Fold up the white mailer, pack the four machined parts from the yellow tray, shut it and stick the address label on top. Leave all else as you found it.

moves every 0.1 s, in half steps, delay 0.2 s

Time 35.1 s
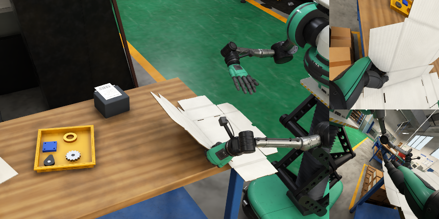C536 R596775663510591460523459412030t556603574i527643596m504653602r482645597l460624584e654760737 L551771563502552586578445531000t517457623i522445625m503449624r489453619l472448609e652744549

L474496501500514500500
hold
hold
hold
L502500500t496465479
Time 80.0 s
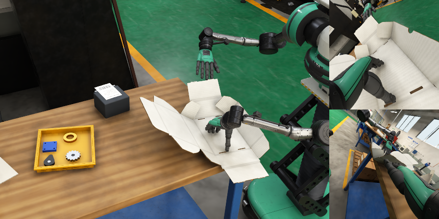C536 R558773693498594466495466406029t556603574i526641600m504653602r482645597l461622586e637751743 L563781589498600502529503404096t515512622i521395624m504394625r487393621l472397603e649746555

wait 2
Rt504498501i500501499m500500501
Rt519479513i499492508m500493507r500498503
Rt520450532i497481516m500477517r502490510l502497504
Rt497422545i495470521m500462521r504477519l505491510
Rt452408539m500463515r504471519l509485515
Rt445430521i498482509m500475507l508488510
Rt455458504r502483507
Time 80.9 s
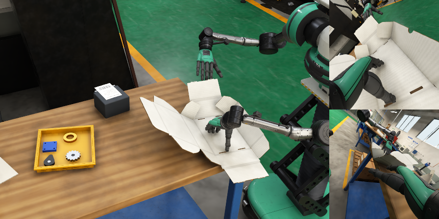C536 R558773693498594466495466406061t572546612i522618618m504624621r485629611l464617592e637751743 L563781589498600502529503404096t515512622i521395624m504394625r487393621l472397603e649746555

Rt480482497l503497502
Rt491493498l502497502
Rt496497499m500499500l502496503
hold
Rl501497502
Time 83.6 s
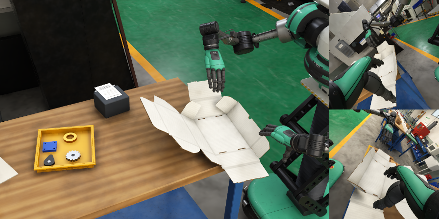C536 R560744632501600501521501402088t515496624i521599625m504599625r488599622l472599605e597736710 L607758552481591536542541419096t515512623i521395624m504393625r487393622l472397603e698750534

R511590453498492502500
R507598471498494502500
R503602488
R500590498500500500500
R500556502
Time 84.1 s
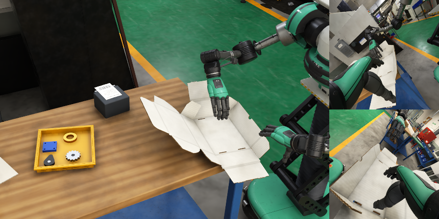C536 R563768617500600500530500404088t515496624i521599625m504599625r488599622l472599605e600744702 L606758552482591536542541419096t515512623i521395624m504393625r487393622l472397603e698750534

R500530500
R502522500
R502522500
R500526502m500500501
R500532502m500501501
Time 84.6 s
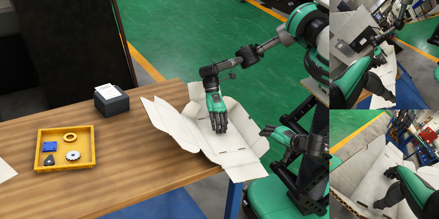C536 R563782616500600500530500405088t515496624i521599625m504598624r488599622l472599605e604748702 L606758552482591536542541419096t515512623i521395624m504393625r487393622l472397603e698750534

hold
Rt499502501
R499532506m500503502
Rm500504502
Rt499503501
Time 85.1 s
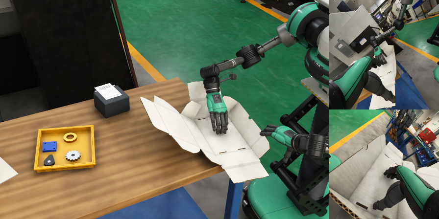C536 R563782616499600499530499404089t515493624i521599625m504596624r488599622l472599605e604749702 L607758552481591536542541419096t515512623i521395624m504393625r487393622l472397603e698750534

Rt499503501m499505503
Rt499503501 L492502499
Rt499503501 L490502499
Rm499506502
Rt499503500
hold
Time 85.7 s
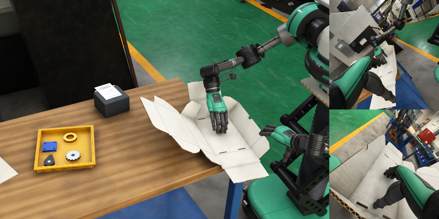C536 R563782616499600498529499404088t515495625i521599625m504597625r488599622l472599605e604749702 L606758552481591536542541419096t515512623i521395624m504393625r487393622l472397603e697750534

Rm499507501
R498532504
R498528504m499507501
R500526502m499507501
R500524502
Rt498502500
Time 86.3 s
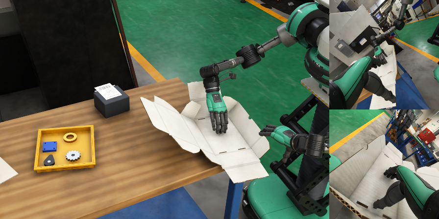C536 R563782616499600498529499404088t515496624i521599625m504598626r488599622l472599605e604749702 L606758552481591536542541419096t515512623i521395624m504393625r487393622l472397603e697750534

hold
Rm499507500
Lt505497501i500497499
Lt533476502i501491496m500492499r500498499l500498499
Lt557446489i503475486m500479495r499488495l498496497
Rt499501500 Lt554419469i505467477m500465486r497476488l494491493
Lt517410453i505471478m501468484r496472484l490485487
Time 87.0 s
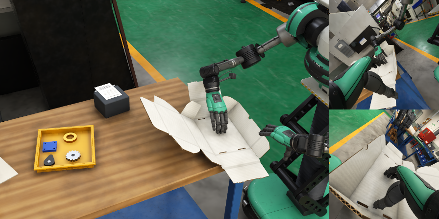C536 R563782616499600499529499404088t515496624i521599625m504598625r488599622l472599605e604749702 L606758552481591536542541419096t534501625i521391623m504389625r487392621l472396602e697750534

Lt487433461i503484486m501479487r496476482l490484485
L496502498m500487489r498486488l493489489
Lt489488491i500497496m500492492r499492492
Lt492494497i500497496l499496496
Rt499500501 L516514502498504498500
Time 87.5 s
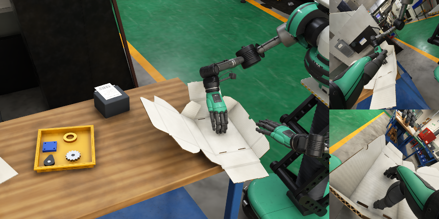C536 R563782616499600499529499404088t515496624i521599625m504598625r488599622l472599605e604749702 L606758552481591536542541419031t561400577i526359600m504350605r483357600l461382591e697750534

Rm499507500 L551536511494508497500
L578554516489512495500l500500499
Rt498500500 L586558520489514495500t501500500l500500499
Rt499499500i500499501m500503501l500503499 L578564520489514495500
Rt500504501i500496501m500498501l500500501 L566572520491514495500l499496495
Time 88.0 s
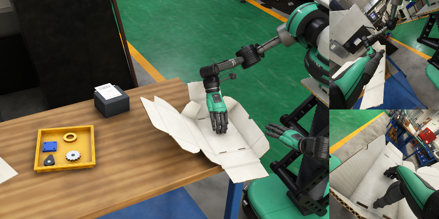C536 R563782616499600499529499404089t515495625i521599625m504600625r488599622l472599605e604749702 L616765554485593533538536415028t556396575i526359600m504346602r482355598l461379588e707751535

Rt500511502i500493501m501495501 L534582521496512496500l499496495
Rt500518502i500490501m501493501 L490590519500510498500
Rt501523502i499489501m501491501 L454570507500508498500t499500500
Rt501522502i499491501m501492501 L435522488494504497500
Rt501519502 L427488477488500497500
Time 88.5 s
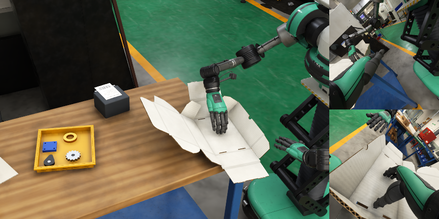C536 R563782616499600499529499404086t515496625i521595626m504600625r488599622l472599605e604749702 L628787560491595529528530409029t557396574i526359600m504346602r482355598l461380589e717753541

Rt500513501i500496500m500496500 L427478473486500497500
Rt500508500i500499500m500498500 L421478472487500495500l499497496
Rt500503500i501501500m500500501 L412478469490498497500
Rt500501499i501502500m500501500 L408478467492498497500l497497495
Rt500500499i501503500 L408478465492500497500l498497496
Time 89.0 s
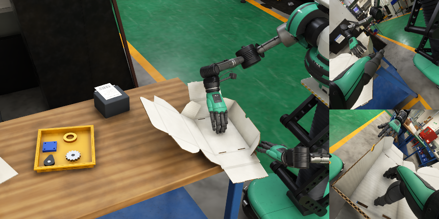C536 R563782616499600500529500404077t515502626i520592626m504595625r488599622l472599605e604748702 L609784553495598519528520406029t556396574i526359600m504346602r483355598l462380588e697753537

Rt500498499i501504499m500502500 L423484490494502497500l499498497
Rt500498500i501505499 L445492536497504494500m499500500l501501500
Rt500497500m500502500 L463500570501504492500
L470502579503506490500l500501500
Rt500497500i500501500m500504501 L479506568505508487500m499499499l499496495
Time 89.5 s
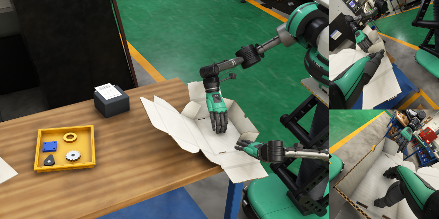C536 R563782616499600500530500404079t515500625i521594626m504595625r488599622l472599605e604748702 L591780551499599514527514405028t556396574i526359600m505347602r482355598l460379588e674749538

Ri500501500 L493514549505510487500
L505520534507512485500i501498497
L511520527507514485500
L507512511
L501498486498496502500i501497496
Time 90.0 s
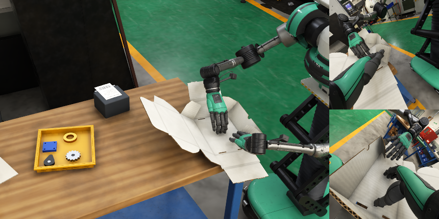C536 R563782616499600500529500404081t515500625i521598625m504594625r488599622l472599605e604748701 L589783568513597519519516403029t556396574i526359600m504346601r482355598l461379588e665750544

L497486466495486509500i501497495
L496482458493484513500i501496495
Rt500496499 L497486466495488511500i501496494
hold
Li500498497
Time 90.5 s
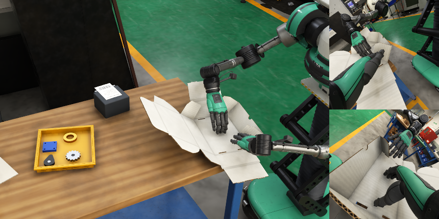C536 R563782616499600500529500404081t515500626i521598625m504594625r488599622l472599605e604748701 L589781563509598517524515404029t556396574i526359600m504346601r482355598l461379588e668750542

L496502500
Li500498498
Li500497496
hold
L498502500l500501500
hold
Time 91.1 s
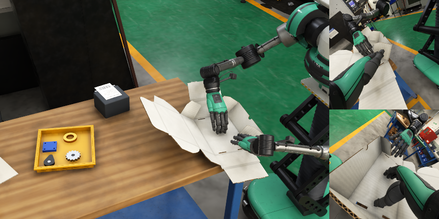C536 R563782616499600500529500404081t515500625i521598625m504594625r488599622l472599605e604748701 L589781561506598517526515405030t556396574i526357598m504346601r482355598l460379588e669750542

L498502500i501498498m501500500l500498497
Lm501501500l499496495
Li501498497m501500500
L499500494498496500500m501501500
L514496460496486504500i500500499
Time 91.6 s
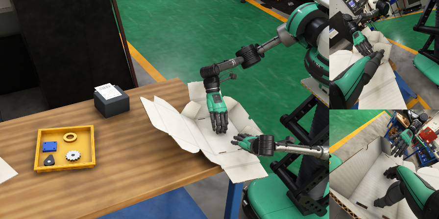C536 R563782616499600500529500404081t515500625i521598625m504594625r488599622l472599605e604748701 L589781561506598517526515405030t556396574i527356597m504346602r482355598l461380589e669750542

L529492425497474506500i500501501m500500501
L535490410497470508500
L529492413495468509500
L511496431497466506500m499500500
L489500447496466504500m500501500
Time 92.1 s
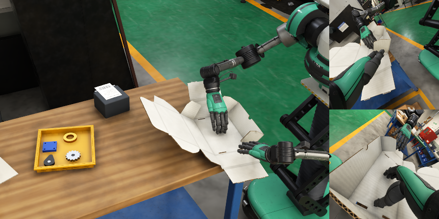C536 R563782616499600500529500404081t515500625i521598625m504594625r488599622l472599605e604748701 L595779545497599514543514411030t556396574i527356597m505346602r482355597l461379588e680750536

L468506463498466502500
L455510474498466500500
L448512483498464500500m500501500
L442514488500464500500m500497496
L434518486500466500500
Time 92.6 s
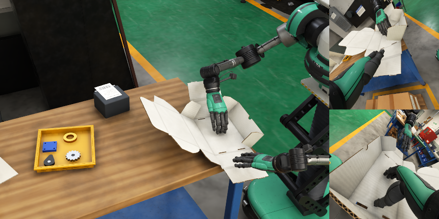C536 R563782616499600500529500404081t515500625i521598625m504594625r488599622l472599605e604748702 L590780533491599510569514429028t556396574i527357597m505350606r482355598l460379588e686750535

L428526487498468500500
L426546487498480500500
L429558493
L442540524498504502500
L461510554498512502500m500501500
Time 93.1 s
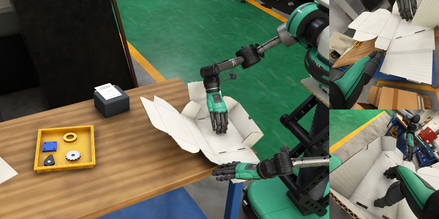C536 R563782616499600500529500404081t515500625i521598625m504594625r488599622l472599605e604748702 L572788529489599508585514449028t556396574i527357597m505350606r482355597l460379588e676751539

L488476543498522500500m500497496
L506452518500530500500m501496495
L505454506500532500500
L497468506500528500500
L493476511500524500500i500499499
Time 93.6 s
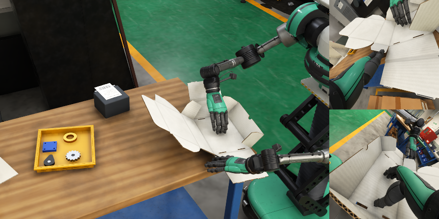C536 R563782616499600500530500404081t515499625i521598625m504594625r488599622l472599605e604748701 L568784537489599509575514435028t556396574i527357597m504350607r482355597l460379588e667749542

L493478513500522500500m500501500
L498484516502524498500m500497496
L502488522502524498500l500501500
L502492524500522500500
L501494528498522502500i502499498
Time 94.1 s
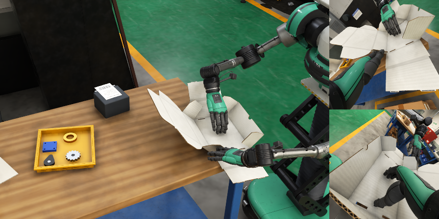C536 R563782616499600500529500404081t515499625i521598625m504594625r488599622l472599605e604748701 L567778539492599511560514421027t556396574i526357598m504352608r482355597l460379588e660743541

L492496543495514515500l499496495
L482500558493504527500
L481510554495496527500m501495494
L484518540496490522500i500500501m501495493
L487522531498486518500m501495493
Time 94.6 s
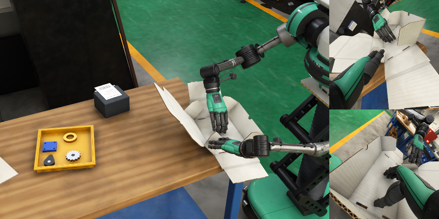C536 R563782616499600500530500404081t515499625i521598625m504594625r488599622l472599605e604748701 L566777551480598508546517413028t556396574i527356596m504351607r482355597l461380589e661746543

L487522529498486518500m501496494
L488524525498486516500m501496494
L488526521499486514500m500497493
L488528517501488514500
L491526511501490512500
